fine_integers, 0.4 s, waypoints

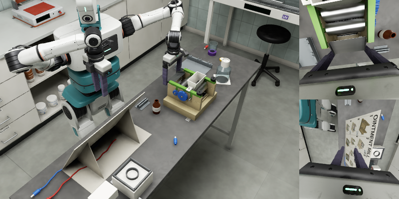R 400 -200 315, 1 0 -100, 100 4 1, 40. L 373 292 114, 0 0 -100, 15 -99 0, 122. Base. Camera 1238 -719 1122, -54 52 -66, 69 72 0
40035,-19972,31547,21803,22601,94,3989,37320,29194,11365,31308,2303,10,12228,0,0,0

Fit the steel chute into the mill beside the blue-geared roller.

39995,-20006,31548,21805,22601,95,3989,38250,29330,11021,31309,2312,60,11229,2,-3,0
